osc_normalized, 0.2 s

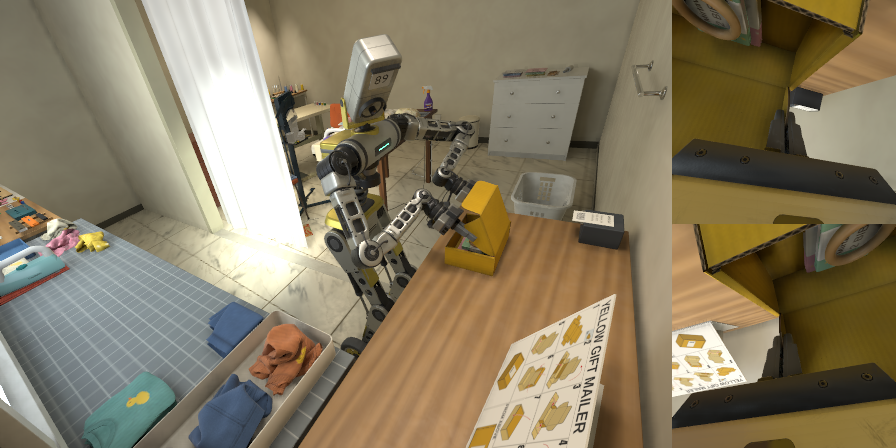R 456 -62 131, 88 -6 -48, 8 100 3, 2. L 457 155 134, 88 5 -47, -7 100 -3, 2. Base. Camera 677 -975 773, -56 64 -52, 80 58 -15

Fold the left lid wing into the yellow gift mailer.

[-0.045, -0.010, -0.068, -0.025, -0.219, 0.052, 1.00, -0.040, 0.009, -0.062, 0.022, -0.226, -0.052, 1.00, 0.000, 0.000, 0.000]
